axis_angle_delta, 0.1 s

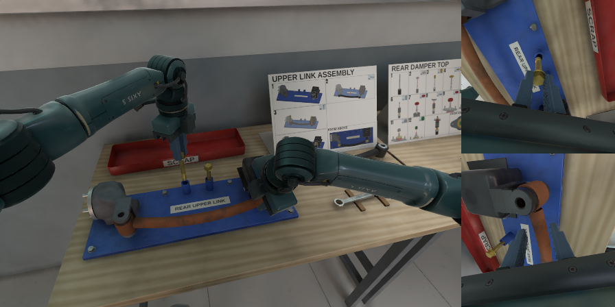R 451 -154 112, 42 9 -91, -88 -19 -43, 36. L 591 19 168, 0 1 -100, 83 -55 -1, 16. Base. Head -11 39. Camera 113 -17 538, 76 -15 -63, -20 -98 0

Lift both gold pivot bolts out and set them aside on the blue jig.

right position: 0.0 0.0 0.0; rotation: -0.54 0.42 0.73 0.1
left position: 0.2 0.0 -1.5; gripper: 0.0
base: 0.0 0.0 0.0
head: 0.1 0.0
